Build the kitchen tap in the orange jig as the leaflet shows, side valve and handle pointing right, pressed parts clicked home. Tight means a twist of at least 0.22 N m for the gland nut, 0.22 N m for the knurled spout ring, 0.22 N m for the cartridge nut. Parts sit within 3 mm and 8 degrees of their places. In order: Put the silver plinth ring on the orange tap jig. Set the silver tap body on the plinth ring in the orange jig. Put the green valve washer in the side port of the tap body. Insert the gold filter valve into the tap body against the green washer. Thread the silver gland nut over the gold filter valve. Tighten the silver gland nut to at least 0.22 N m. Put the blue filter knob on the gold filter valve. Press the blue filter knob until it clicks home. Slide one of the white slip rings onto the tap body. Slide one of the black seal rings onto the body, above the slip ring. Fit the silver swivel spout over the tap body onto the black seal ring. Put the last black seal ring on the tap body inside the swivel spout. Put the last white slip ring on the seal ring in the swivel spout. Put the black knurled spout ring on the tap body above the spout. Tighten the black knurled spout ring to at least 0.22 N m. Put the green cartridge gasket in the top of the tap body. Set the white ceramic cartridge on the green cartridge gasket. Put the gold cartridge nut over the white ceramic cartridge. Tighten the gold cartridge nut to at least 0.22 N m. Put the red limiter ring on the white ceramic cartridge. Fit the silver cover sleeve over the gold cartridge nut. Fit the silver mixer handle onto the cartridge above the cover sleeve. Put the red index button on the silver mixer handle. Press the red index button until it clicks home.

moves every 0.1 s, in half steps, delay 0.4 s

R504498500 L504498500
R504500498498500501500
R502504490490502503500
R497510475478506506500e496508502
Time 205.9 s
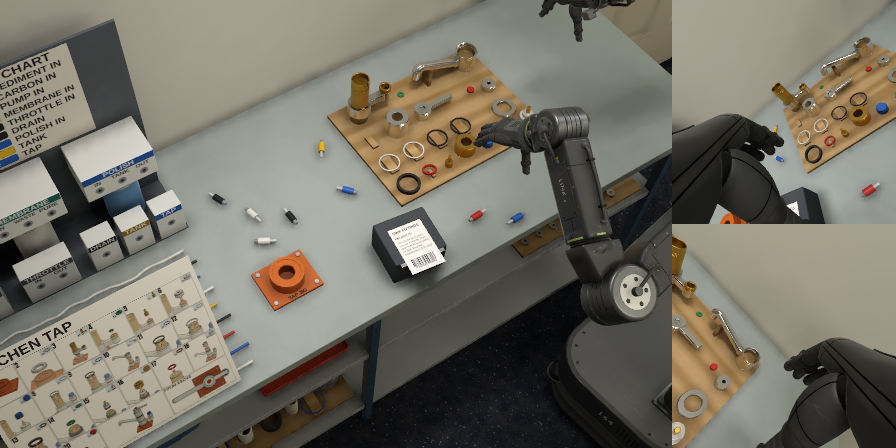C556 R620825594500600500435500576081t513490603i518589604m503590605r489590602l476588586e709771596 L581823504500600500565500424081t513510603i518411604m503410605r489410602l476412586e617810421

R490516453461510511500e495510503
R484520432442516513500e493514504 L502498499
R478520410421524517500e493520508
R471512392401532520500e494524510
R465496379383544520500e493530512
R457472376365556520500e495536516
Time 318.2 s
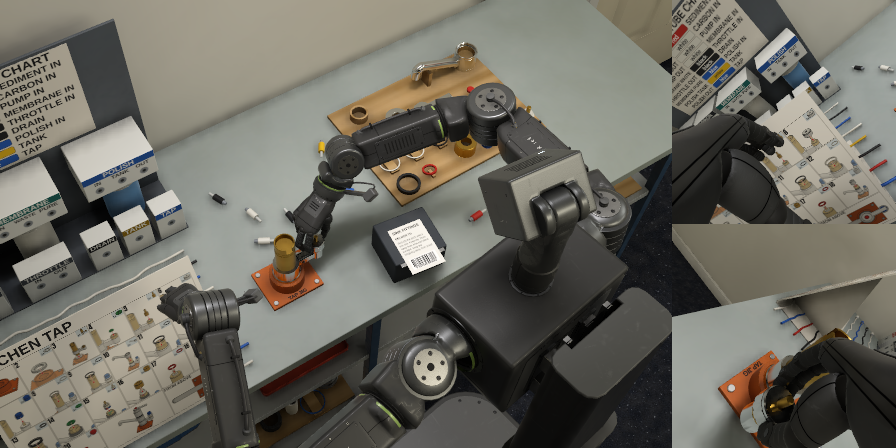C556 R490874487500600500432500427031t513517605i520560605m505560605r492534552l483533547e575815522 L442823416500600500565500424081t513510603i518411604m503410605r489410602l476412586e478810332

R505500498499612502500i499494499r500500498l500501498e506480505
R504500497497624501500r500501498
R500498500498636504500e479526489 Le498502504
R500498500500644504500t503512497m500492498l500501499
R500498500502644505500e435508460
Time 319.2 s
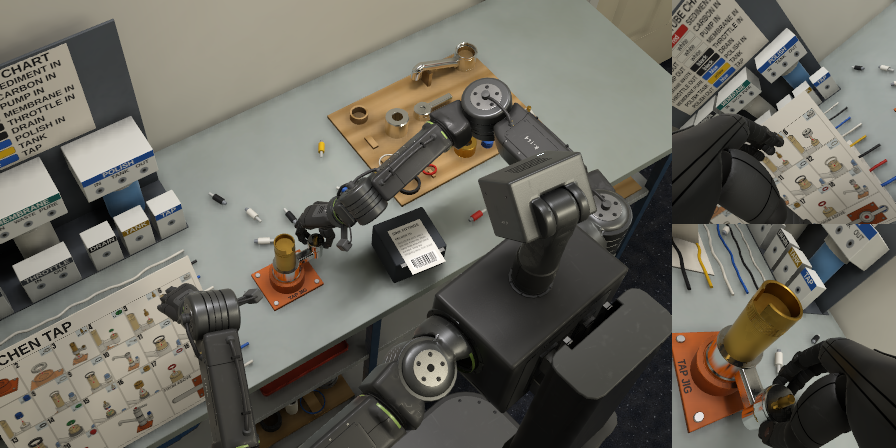C556 R490874487501600499417502555030t512518604i520561605m505560605r492535548l482535543e569809518 L442823415500600500565500424081t513510603i518411604m503410605r489410602l476412586e478810333

R504498502501462498500t501499500i500503500m500503500
R503498499500416500500t501498500
R503498499500380500500e566482547
R504500500500360500500
R504498500500364500500
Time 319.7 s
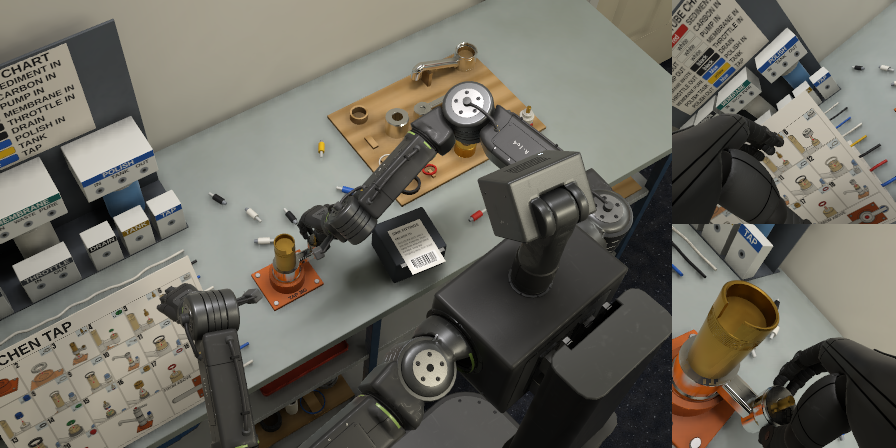C556 R490874487500600500435500576035t511516604i520563605m505563605r492534548l482534544e562804513 L442823416500600500565500424081t513510603i518411604m503410605r489410602l476412586e478810333

R504496500499376502500r500500502l501499502
R502494501498390504500t501499500m500501500r500500505l501499504
R497492501497396505500
R496492500497398505500l500500502e515580514 Le500500500
R497494501496398503500t500502500i500499500m500499500r499500503l500500503e509610509
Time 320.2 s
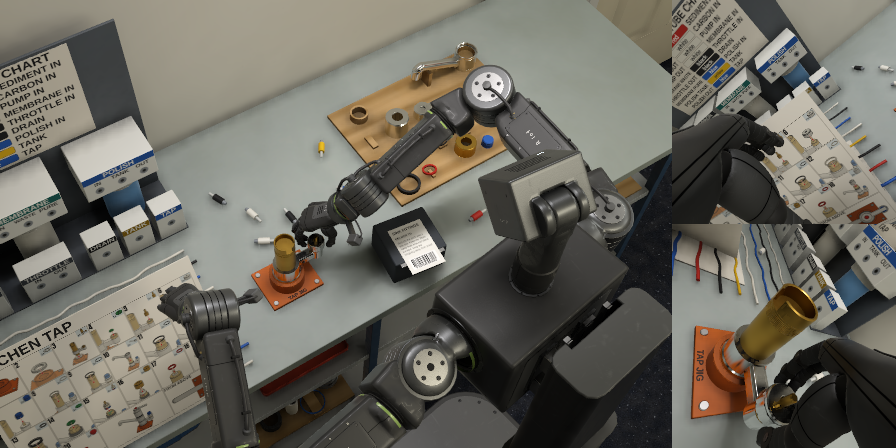C556 R491875487503600501400503500038t512514604i520565605m505565605r492534549l482533544e573799520 L442823416500600500565500424081t513510603i518411604m503410605r489410602l476412586e478810332

R502496501496414503500t500505500i500495500m500495500
R505498498495438502500r500500502
R505498496496464503500t500505500i500496500m500496500
Rt500499500i500501500m500495500
Rt500504500i500499500m500499500
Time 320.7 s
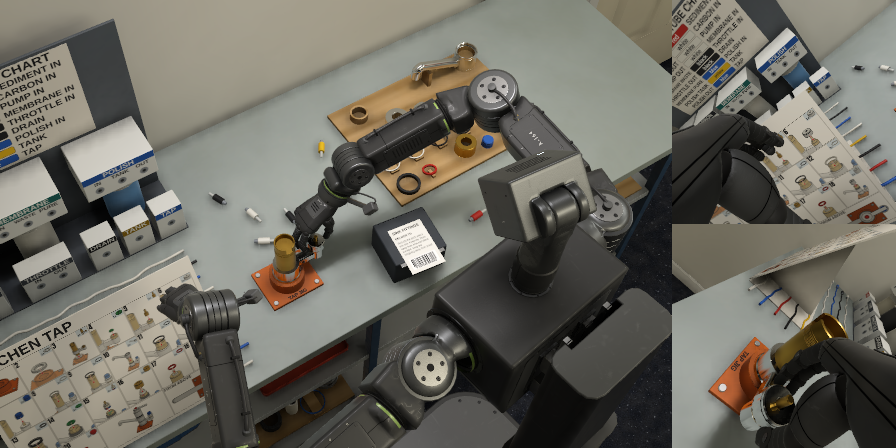C556 R490874487501600502422502437035t512515604i520563605m505563605r491534555l482532549e575810522 L442823416500600500565500424081t513510603i518411604m503410605r489410602l476412586e478810332

Rt501510498i499496499m500497499r500500498l500501498
Rt501513497i499494499l500500498
R503498499t501509498i499496499r500500497l501500498
Rt501510498m500496498l501500498
R501498498500512500500r500500498
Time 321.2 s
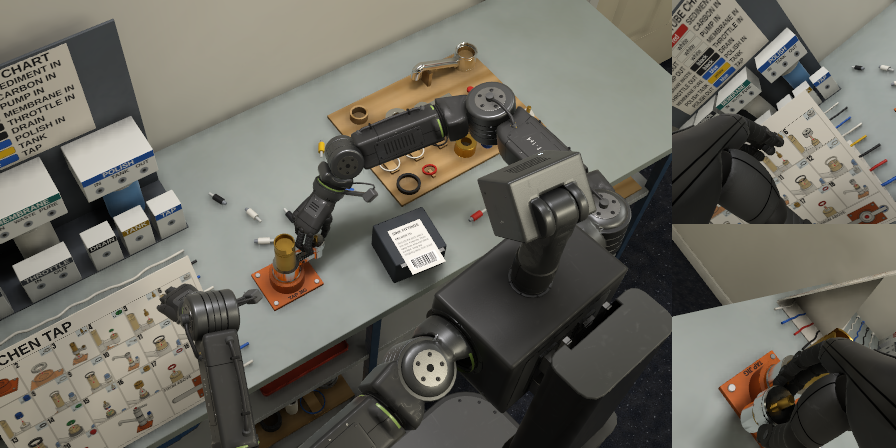C556 R490874487500600500433500426031t513517605i520561605m505560605r492534555l482533550e575814521 L442823415500600500565500424081t513510603i518411604m503410605r489410602l476412586e478810332

R503498499500528500500r500500498l500500498
R502498501502554501500t501511498i500496499r500500498l500500498
R502498501502580501500t501513497i500495499m500495499r500500498e501424503
R504498500500598500500r500500498l500500498e500424500 Le500496500
R505498498497610501500t501514497i499494499m500494499r500500498l500501498e498462499
R504500497497616501500
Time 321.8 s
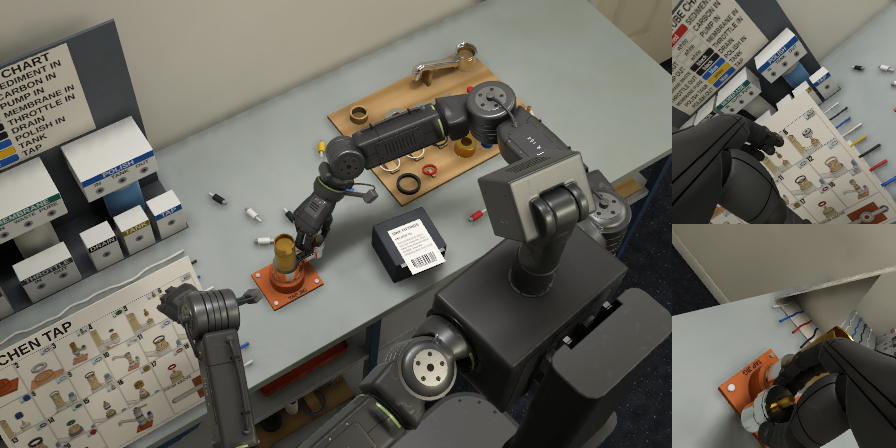C556 R490874487500600500427500432030t512518604i520560605m505560604r492534551l483533546e576812522 L442823416500600500565500424081t513510603i518411604m503410605r489410602l476412586e478810332

R502498501498628504500m500493498r499501499
R500498500500638504500t503513497i499493499l500501499e458530476
R500498500502642505500
R500498500503638504500t502511498i499493499m500493498r500501499e420496445 Le496504503
R502498501503612504500t501505499i499497499m500497499e425474444
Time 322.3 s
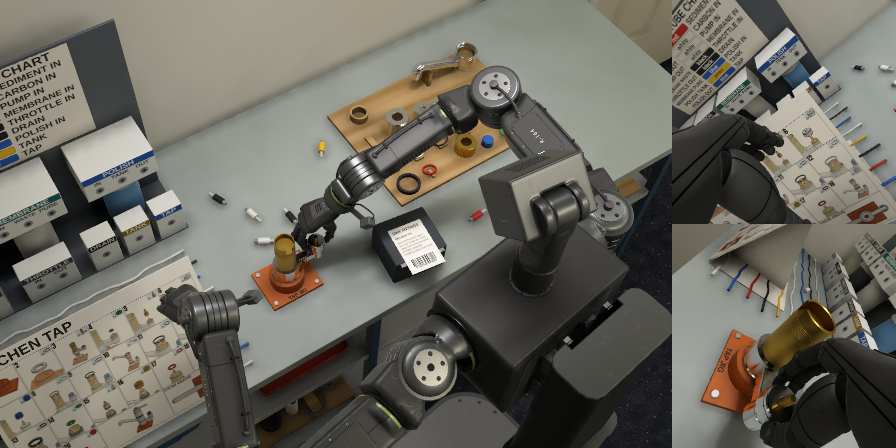C556 R490874487502600500400502492029t511519604i521561605m505561605r492534548l482534543e575805522 L442823415500600500565500424081t513510603i518411604m503410605r489410602l476412586e478809332

R502496501504576502500t500501500i500501500m500501500r500499500l500499500
Rt501500500i500502500m500502500r500499501e465468468
R504498502503510499500t501500500i500503500m500503500
R504498502501466498500t501499500i500503500m500503500
R502500501501422498500t501499500i500503500
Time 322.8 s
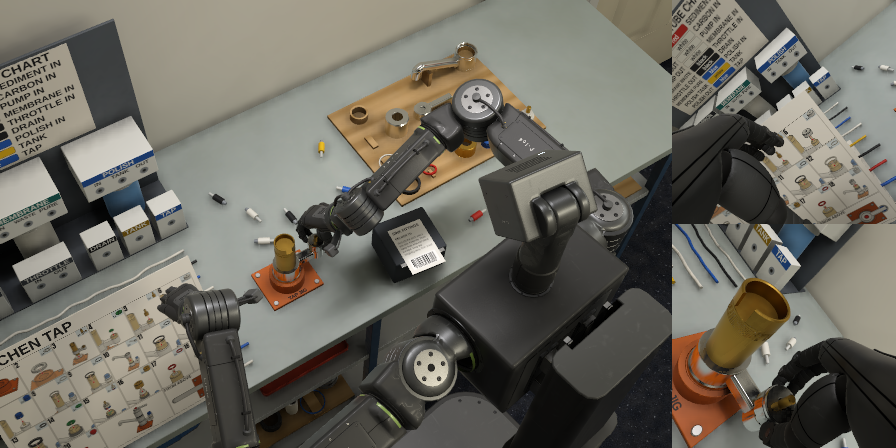C556 R490874487500600499429500570030t511517604i520560605m505560605r492535547l482535543e564805514 L442823415500600500565500424081t513510603i518411604m503410605r489410602l476412586e478810333

R503498499498384499500i500501500
R504498500498362499500t500499499e567480545
R506498501500362500500
R504496500499376502500t500499500r500500501l501500501
R502496501498390504500i500501500r500500503l500500503
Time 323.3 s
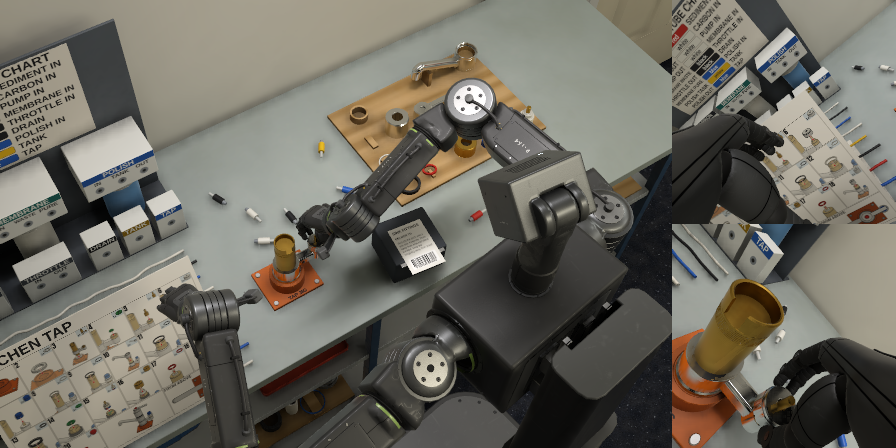C556 R490874487500600500421500561037t512515604i521564605m505564605r492534548l482534543e567801516 L442823415500600500565500424081t513510603i518411604m503410605r489410602l476412586e478810333

R497494501498398504500m500501500
R496494500497400505500l500499502e519584519
R497494501497398505500t501500500i499500500r500500505l501499505e515624514
R504496502495410504500t501505500i499496500m500496500
R505498498496432503500m501496500
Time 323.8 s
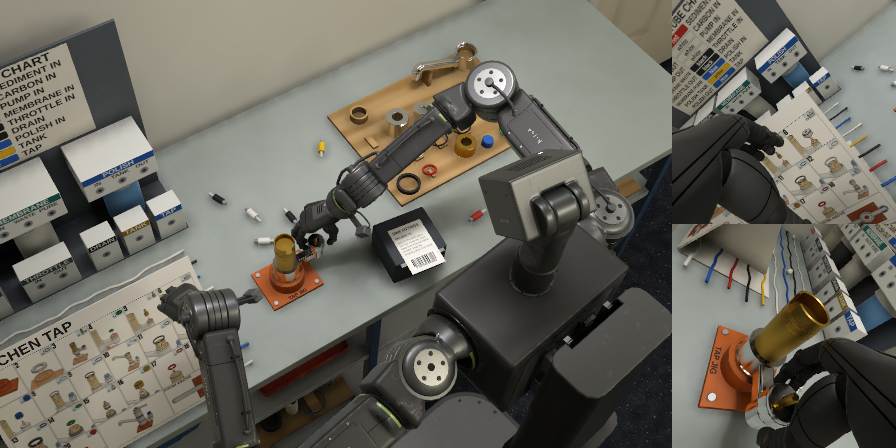C556 R491875487503600501401503487038t512514604i521564605m505565605r492534549l482534544e573797520 L442823416500600500565500424081t513510603i518411604m503410605r489410602l476412586e478810332

R505498496496460503500i500496500m501496500r500500501
Rt500501500i500501500m500496500
Rt500499500m500496500
Rt500505500i500499500m500499500
R504498500500498500500t501512498i500495500m500497499r500500498l500500498
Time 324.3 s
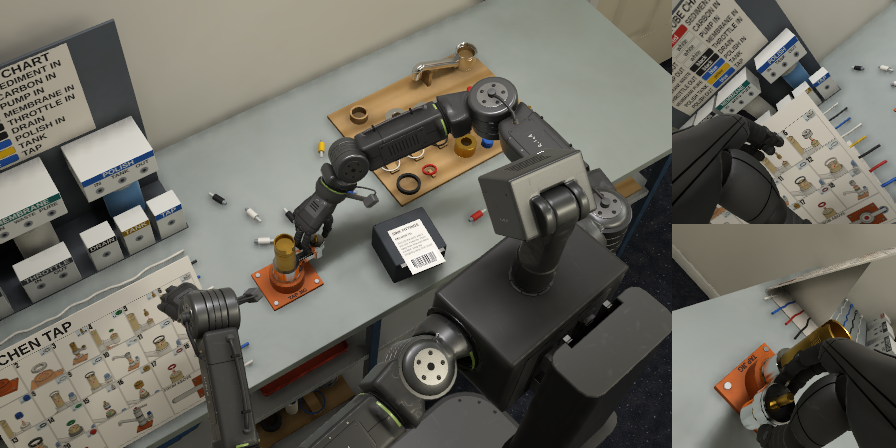C556 R490874487500600501429501430033t513517604i520563605m505562605r492534555l482533550e575814522 L442823416500600500565500424081t513510603i518411604m503410605r489410602l476412586e478810332

hold
R503498499t500508499i500497500m500497499r500500497l501500498
Rt500508498m500496498l501500498
Rt500510498i499496499m500495498r500500498
R503498499500510500500t501512498i499494499m500494499r500500498l500500498
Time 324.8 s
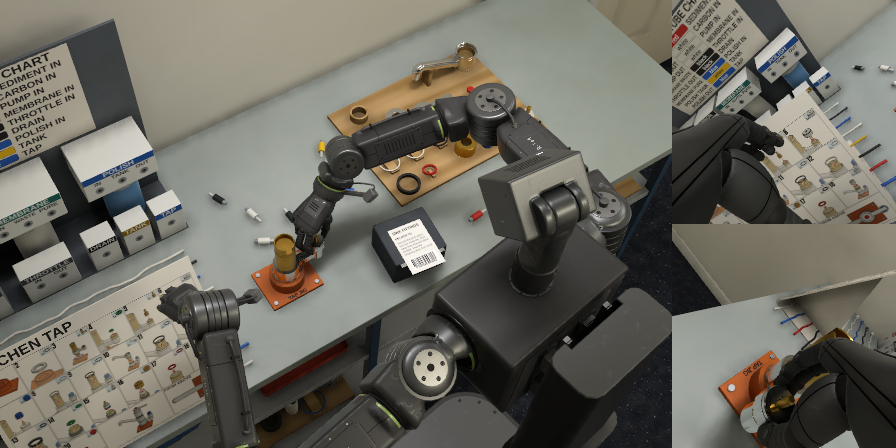C556 R490874487500600500433500426031t513518604i520561605m505560605r492534555l482533549e575815521 L442823416500600500565500424081t513510603i518411604m503410605r489410602l476412586e478810332

R503498499500524500500m500494499r500500498l500500498
R502500501503550499500t501513497r500500498
R502500501503578499500m500494498r500500498l500500498
R504500500500598500500r500500498l500501498e501432503
R504500500499610502500t501514497i499494499m500493498r500501498
R503500499496616503500t501515497i499493499
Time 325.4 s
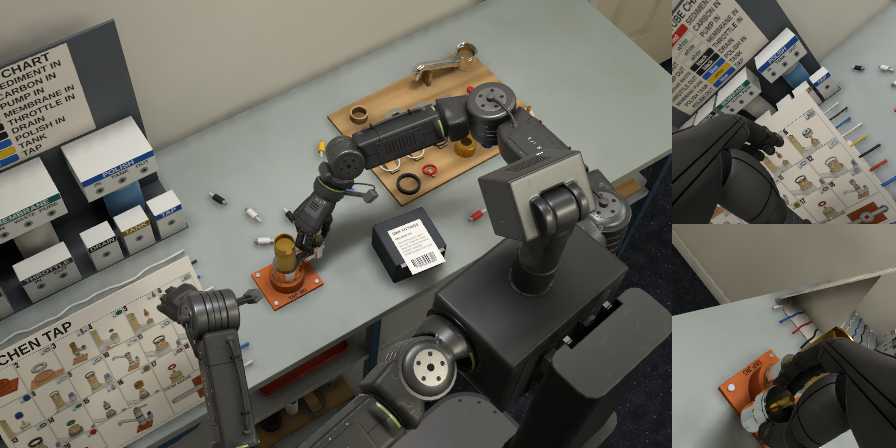C556 R490874487500600500430500429030t512518604i520560605m505560605r492534551l483533546e575814522 L442823415500600500565500424081t513510603i518411604m503410605r489410602l476412586e478810332

R503498499498626504500m500492498l500501499
R502498501500638504500i499492498r500501499e460524477
R500498500502642505500m500491497
R500498500503640504500l500501500e422498446 Le497504501
R503498499503614504500t501507499i499497500m500496499e424476443
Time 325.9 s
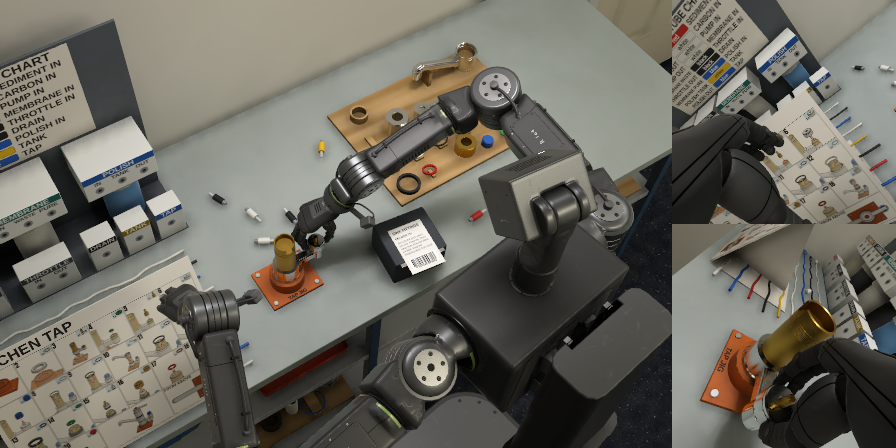C556 R490874487502600501401502490029t512519604i520561605m505560605r492535548l482534543e575805522 L442823415500600500565500424081t513510603i518411604m503410605r489410602l476412586e478809332

R503498499502580501500t500501500i500501501m500501501l500499500e440464451
R503498499502542501500t500500499i500502500m500502500r500499500l500499500
R502498501503512499500t501500500i500503500m500502500
R502498501501472498500t501499500i500503500m500502500
R502498501501426498500t501498500i500504500m500504500e537484528
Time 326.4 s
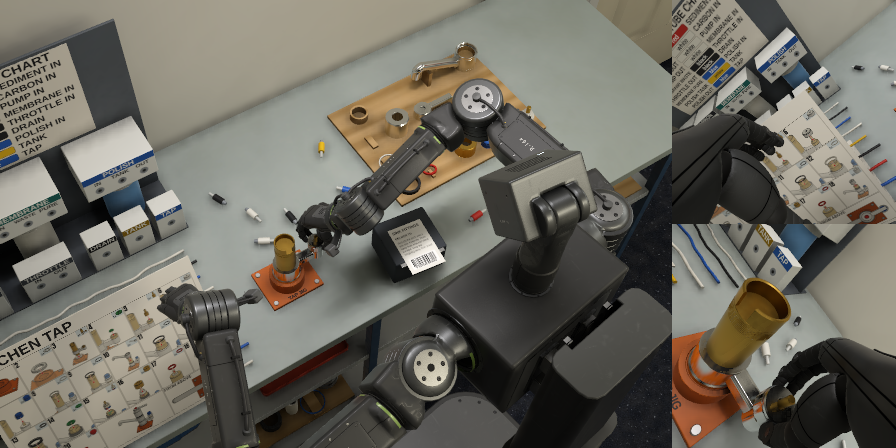C556 R490874487500600499428500570030t512517605i520560605m506560605r492535547l482535543e564804514 L442823415500600500565500424081t513510603i518411604m503410605r489410602l476412586e478810332

R504500500500386500500t501498500
R504500500500362500500e567474545
R507498499497362501500
R505496498497374501500r500500502l500500501
R502494501498390504500i500499500r500499503l501499504
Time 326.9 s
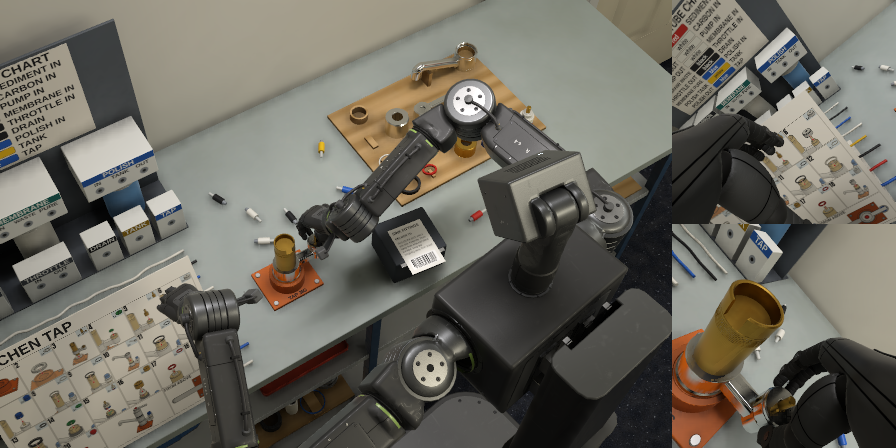C556 R490874487501600500422500562038t512514604i520565606m506564605r492534547l482534543e566801516 L442823415500600500565500424081t513510603i518411604m503410605r489410602l476412586e478810333

R497494501498398504500r499501504
R495494502497400505500r500500505e521582520
R497494501497398505500e520628517
R502496501495408504500t500505500i500495500m500495500r500499504l500500504
R507498499496430503500m500495500
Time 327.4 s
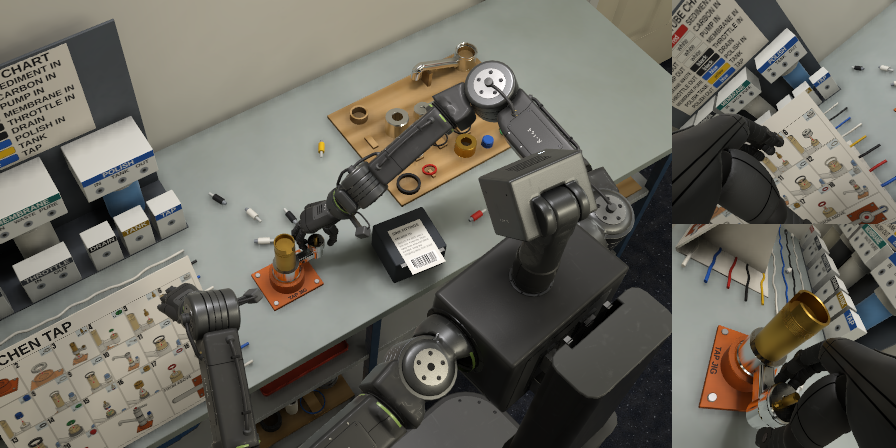C556 R491875487503600501401503488040t512513604i520566605m506566605r492534549l482534544e573797520 L442823416500600500565500424081t513510603i518411604m503410605r489410602l476412586e478809332

R505498496496458503500t500505500i500494500m500495500
R504498497499478502500t500504500i500499500m500495500
R503498499i499498499m500499499
Rt501511498i499496499m500497499r500500498l500500498
R503498499500500500500t501516496i499493498m500495497
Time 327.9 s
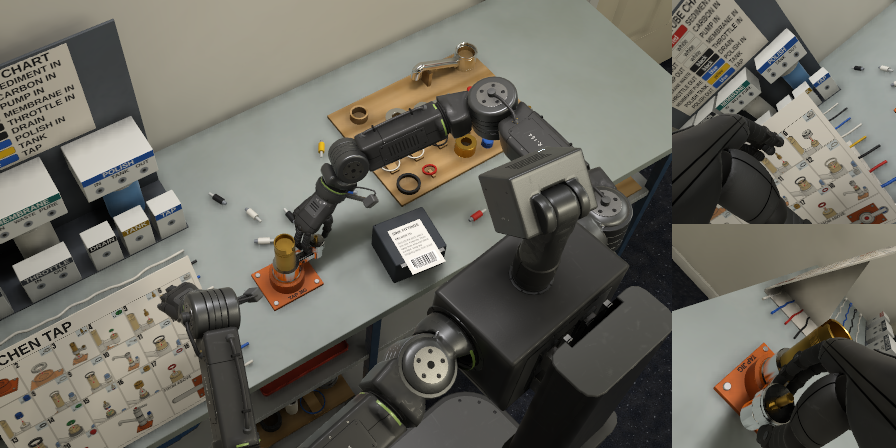C556 R490874487500600500428501430032t512517605i520562606m505561605r492534556l482533550e575814521 L442823416500600500565500424081t513510603i518411604m503410605r489410602l476412586e479809332

R503498499m500493498r500500497l501500498
Rt501516496i499491498m500492497l501500498
Rm500493498r500500498
R503498499500508500500i499492499r500500498l500500498
R503498499500522500500r500500498l500500498
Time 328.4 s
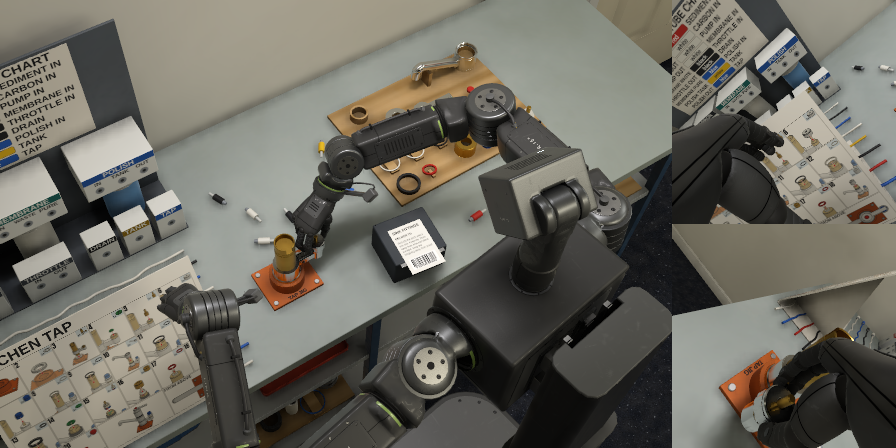C556 R490874487500600500433500426030t513518604i520560605m505560605r492533553l482533548e575815521 L442823416500600500565500424081t513510603i518411604m503410605r489410602l476412586e478809332

R502498501500546500500
R502500501502574501500r500500498l500500498
R504500500500596500500e509442509
R505500498500612500500e504468505 Le499498502
R503500499497622501500r500501498l500501499
R502498501498634504500
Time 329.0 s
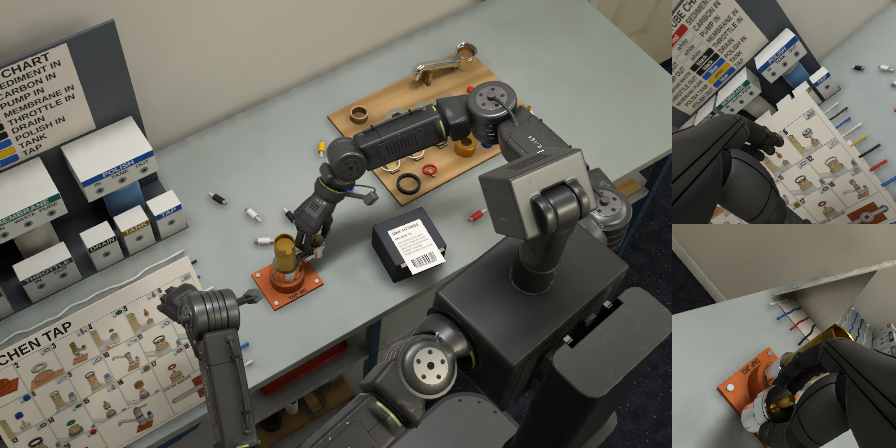C556 R490874487501600500423501436029t512518604i520560605m505560605r492533551l482533545e576811522 L442823415500600500565500424081t513510603i518411604m503410605r489410602l476412586e478809332

R502498501500644504500
R502498501502646505500e439520462
R500498500503640504500t502513497r500501500l500501499e417488444
R502498501503612504500t501506499i499496499m500497499e421466444 Le499500502
R502498501504576502500t499500500i500501500m500501500r500499500l500499500e441462454
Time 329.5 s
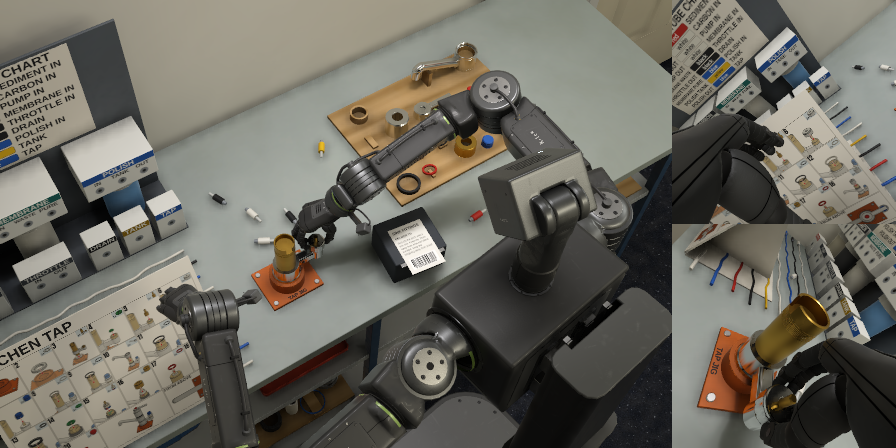C556 R490874487502600500400502508029t511519604i520560606m505560605r492534548l482534544e575810522 L442823415500600500565500424081t513510603i518411604m503410605r489410602l476412586e478809332

R504500502504538500500t501500500i500502500m500502500r500499500l500499501
R505502503503510499500t501499500i500503500m500502500e486478488
R505502503501466498500t501499500i500503500m500503500
R504502502501422498500t501498500i500504500m500504500
R502502501498384499500t500498500m500502500
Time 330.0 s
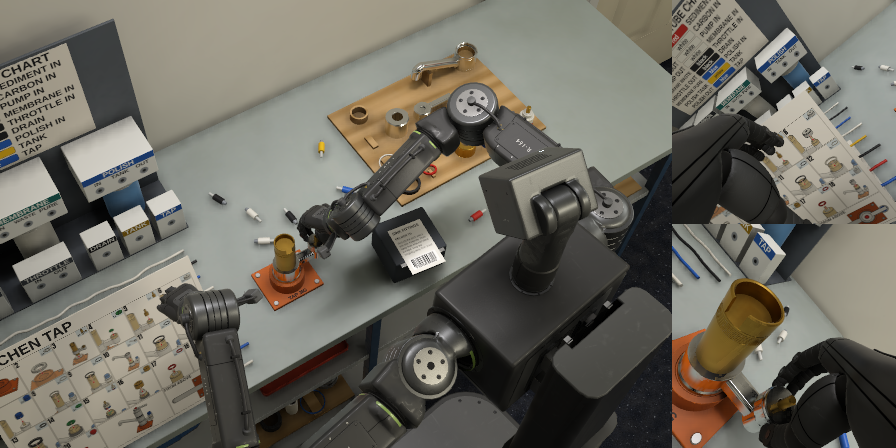C556 R490874487499600500434500575032t510516604i520561605m505561605r492534548l482534543e563806514 L442823415500600500565500424081t513510603i518411604m503410605r489410602l476412586e478809332

R504500502498362499500
R504498500497362501500t500499500i500501500r500500501e550466530
R503496499498374504500t501500500r500500502l500500502
R500494500498388504500r500501504l500499503
R496492503500396504500r500500503e510514507
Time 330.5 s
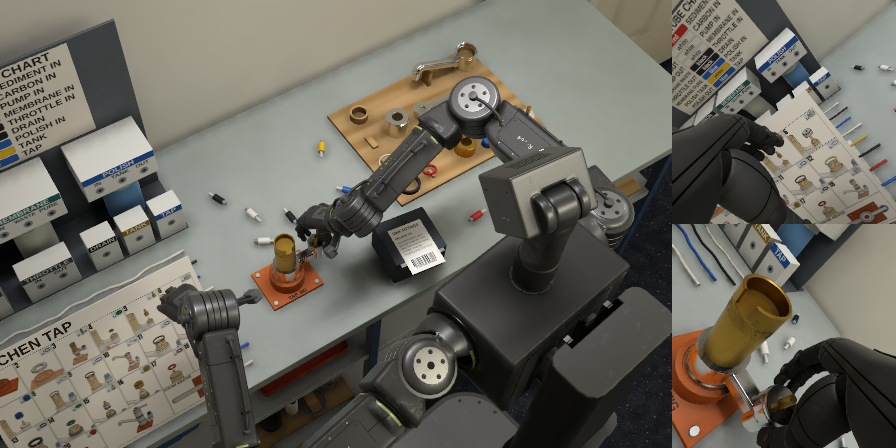C556 R490875487501600500411501546039t511514604i520565605m505565605r492534548l482534544e570803519 L442823415500600500565500424081t513510603i518411604m503410605r489410602l476412586e479808332

R495492502499398506500i500499500l501498503e516572513
R497494501497398505500r500500504l501500504e511610510
R500496500495412504500t501505500i500495500m500495500
R503496499495436502500i500495500
R504498497496462503500t500505500i500495500m500495500
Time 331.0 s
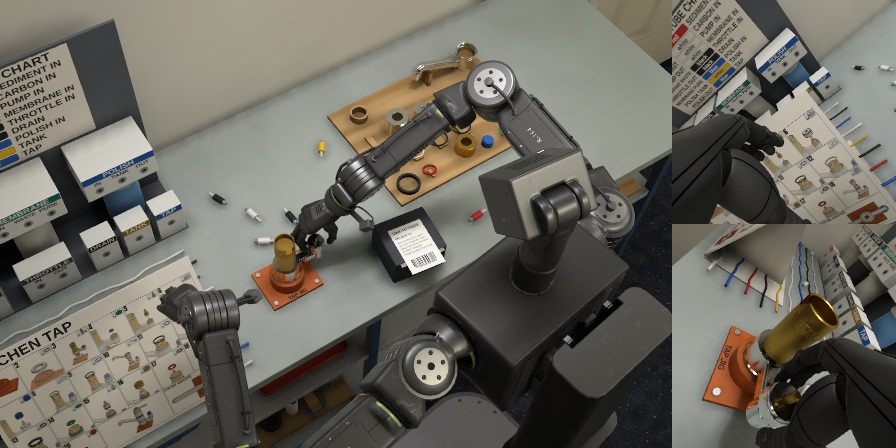C556 R490875487502600502406503467039t512513604i520566605m505565605r492534552l481533547e574801521 L442823415500600500565500424081t513510603i518411604m503410605r489410602l476412586e478809332

Rt500501500i500499500m500495500
Ri500499500m501500500
Rt500507498i499496499m500499499l500500499
R503498499500498500500t501513497i499494498m500496498r499500497l500500498
R503498499t501511498i499494499
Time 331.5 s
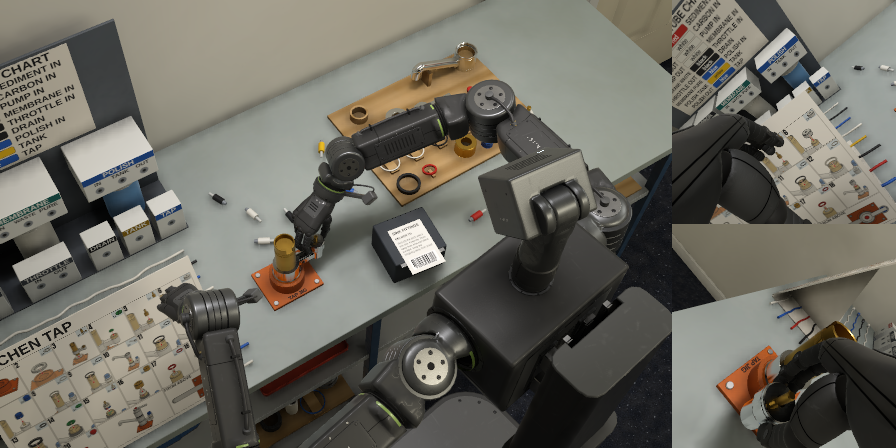C556 R490875487500600500431500427032t513516605i520562606m505560605r492534555l482533550e575814521 L442823415500600500565500424081t513510603i518411604m503410605r489410602l476412586e478809332

Rm500495499l501500498
Rt501511498r500500498l501500498
R503498499500510500500i499494499r500500498
R503498499500524500500t501512498r500500498l500500498
R502498501502550501500r500500498l500500498
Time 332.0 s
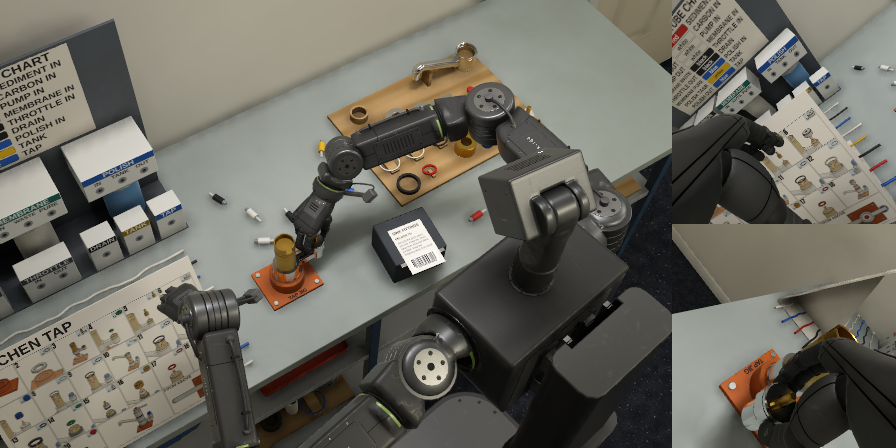C556 R490875487500600500433500426030t513518604i520561605m505559605r491534553l482533548e574814521 L442823416500600500565500424081t513510603i518411604m503410605r489410602l476412586e478809332

R504498502503576499500r500500498
R504500500500594500500t502513497m500494498r500501498l500500498e502420501
R507500499500606500500t502514497i499493499r500501498e502456501 Le501494498
R505500498497614501500t501515497i499492499l500501499
R504498500498624504500i499492498m499493498r500501499l500501499
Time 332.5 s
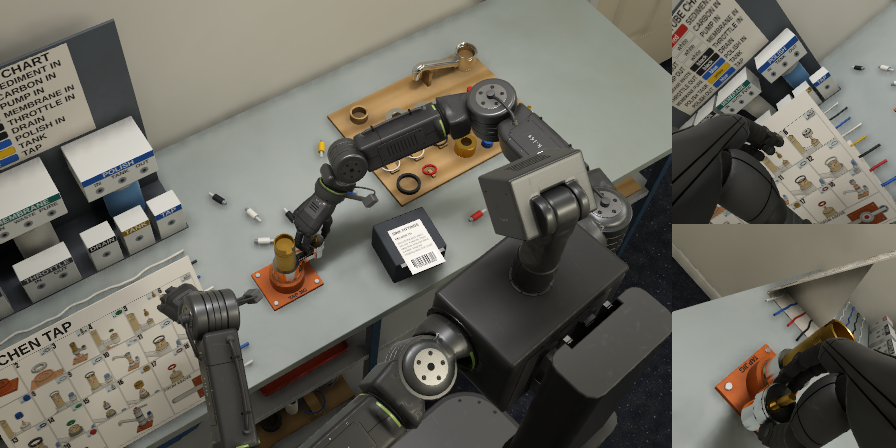C556 R490875487501600501419501442030t512518604i520561605m505559605r492534550l482533545e576810522 L442823415500600500565500424081t513510603i518411604m503410605r489410602l476412586e478809332

R502498501500638504500t503513497i499491498r500501499
R502498501502642505500e446538465
R503498499502642505500e426506451
R503498499503618504500t501507499i499496499m500496499e424484447
R503498499504584502500t500501500i500501500m500501500e439470453 Le498498499
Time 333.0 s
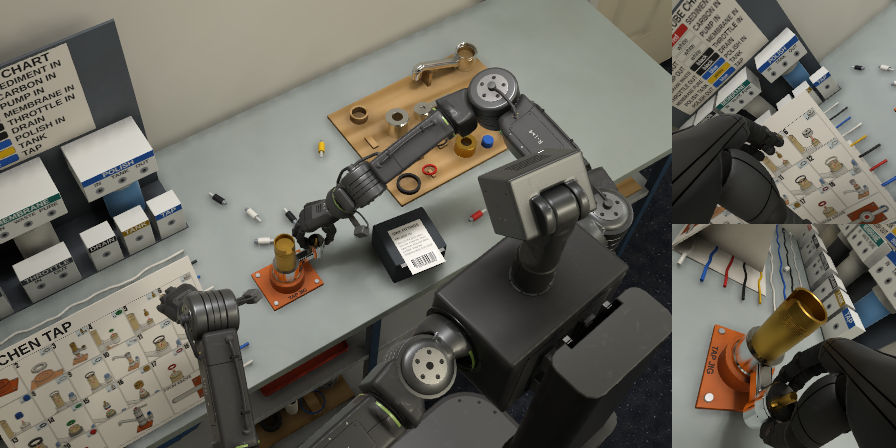C556 R490875487502600500401502515029t512519604i520562605m505560605r492535548l482534543e574806522 L442823416500600500565500424081t513510603i518411604m503410605r489410602l476412586e478809332

Rt500501500i500502500m500502500
R503498499503516499500t501500500i500503500m500503500e481476484
R504498502501476498500t501499500i500503500m500503500
R502498501500430500500t501498500i500503500m500503500
R502500501500390500500t501498500
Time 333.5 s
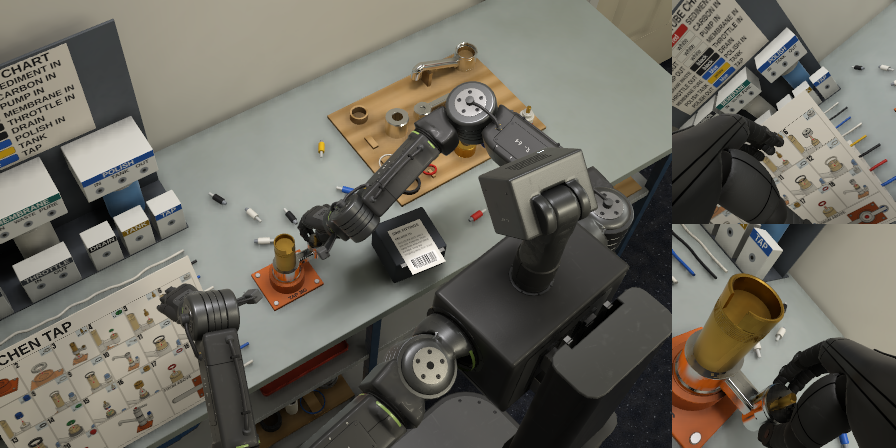C556 R490875487500600500435500576032t511516604i520562605m505561605r492536547l482534543e563805513 L442823415500600500565500424081t513510603i518411604m503410605r489410602l476412586e479808332

R502500501498364499500m500502500e565478545
R504498502500362500500m500501500
R504496502499374502500r500499503l500500502
R502494501498390504500l500499503
R497494501498400504500r500498504l501498503
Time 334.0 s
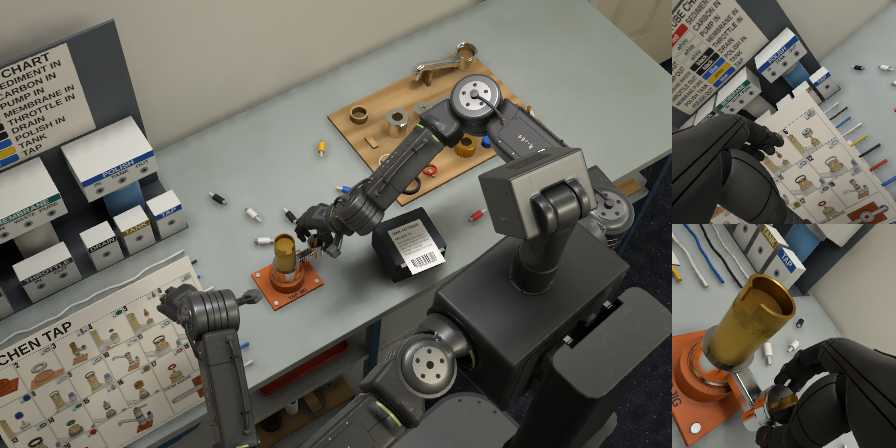C556 R490875487501600500409501540038t513514605i520565605m505564605r492536547l482534543e569802518 L442823415500600500565500424081t513510603i518411604m503410605r489410602l476412586e479808332

R495492502498402504500m501500500r500499505l501499504e513562514
R495492502498400504500e520618515
R500496500496406503500t500505500i500496500m500496500r500500504l500500503 Le499502502
R504498500494426504500i500495500m500495500r500500502
R504500497496452503500t500505500i500495500m500495500
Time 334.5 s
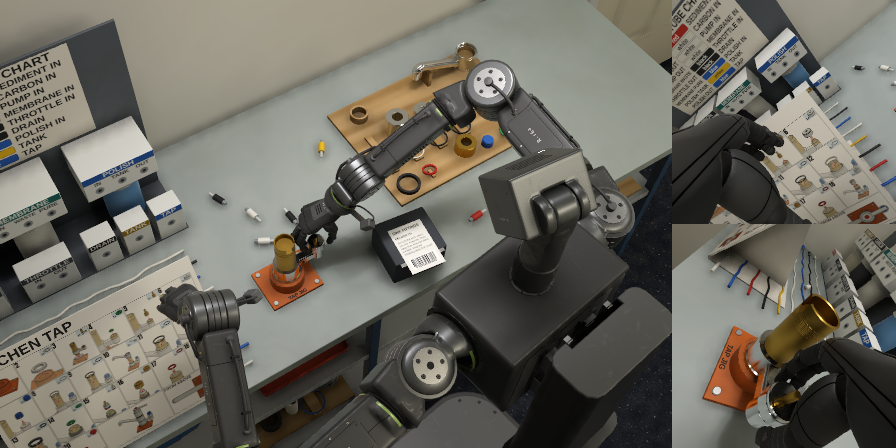C556 R490875487502600502406502465039t513514605i520565605m505565605r492533552l482533547e573799520 L442823415500600500565500424081t513510603i518411604m503410605r489410602l476412586e478808332

R504498497t500499500i499500500m500495500
Ri500501500m500495500
R504498500499496502500t500506499i500497500m500499500
Rt500513497i500494499m500498498r500500498l500500498
Rt500509498i500496499l501500498
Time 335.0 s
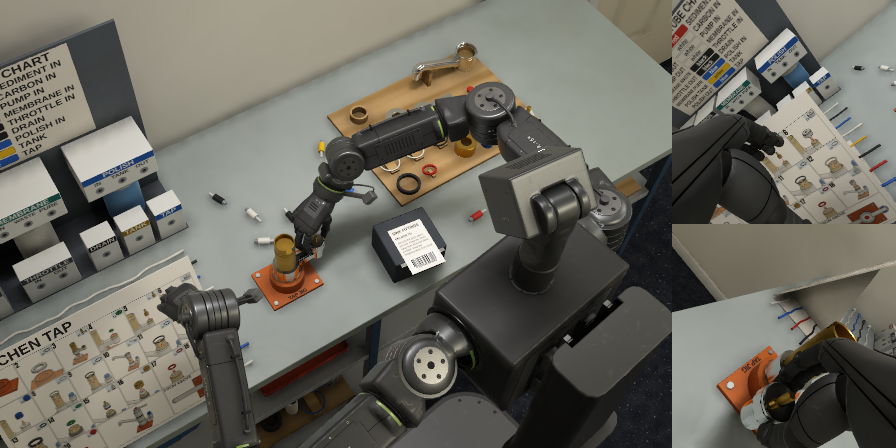C556 R490875487500600500432500427032t513516605i520562605m505559605r492534556l482533550e575815521 L442823415500600500565500424081t513510603i518411604m503410605r489410602l476412586e478809332

R503498499500500500500t500509498i499496499r500500497
R503498499500506500500t500510498i499494499m500495499l501501498
R503498499500518500500r500500498
R503500499501540498500t500511498r500500498l500500498
R504500502503568499500t501511498r500500498l500500498
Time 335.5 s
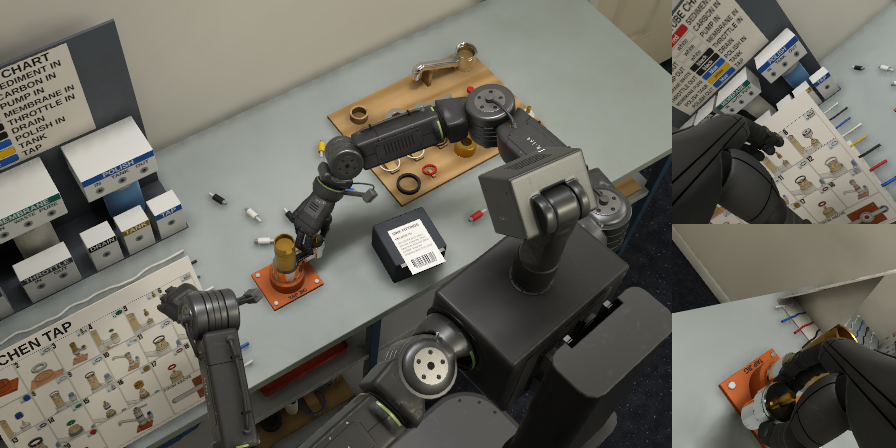C556 R490875487500600500433500426030t513518604i520562605m505560605r492533553l483533548e575816521 L442823416500600500565500424081t513510603i518411604m503410605r489410602l476412586e478809332

R506500501500590500500t502512498r500500498
R506500501500604500500t503513498i499494499m500494498r500500498l500500498
R507500499497610501500t502514497i499493499m500493498r500501498l500501498
R505500498498616504500i499492499
R505498498500628504500i499491498r500501499
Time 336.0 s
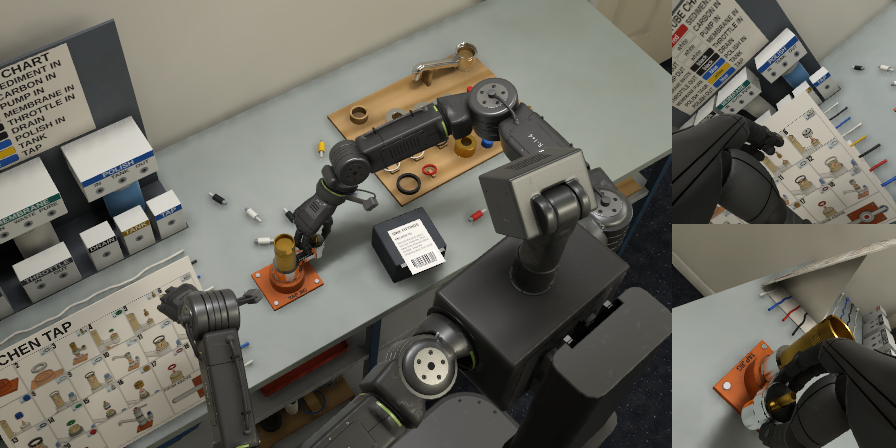C556 R490875488501600502414502450030t512518604i520561605m505559605r492533550l482533545e576809522 L442823415500600500565500424081t513510603i518411604m503410605r489410602l476412586e478809332

R505498498500638504500t503513497r499501499l500501499e454534472
R504498497500642504500e434520457
R504498497503630504500t502509498i499494499m500494498e422492446
R504498497504598502500t500503500i500498500m500499500r501500500e430476448 Le498496499
R504498497504560500500t499500500i500501500m500501500l500499501e452474462
